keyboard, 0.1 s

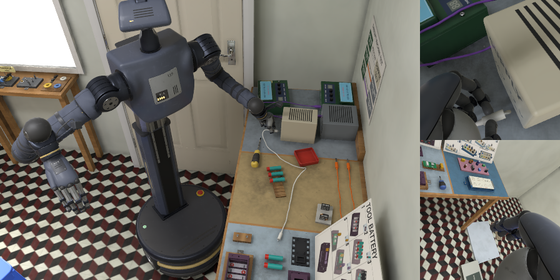R -463 885 737, 0 100 0, 59 0 -81, 96, tips 15 -12 123, 21 106 124, 4 106 125, -13 107 122, -28 104 102. L 216 1281 1397, 28 91 -31, -21 -25 -94, 0, tips 18 -36 106, 20 -57 108, 6 -46 62, -10 -43 56, -22 -42 50. Base. Camera 1311, -5 68 73, 100 7 0

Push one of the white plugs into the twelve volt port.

L> d4 f1 s1 x1
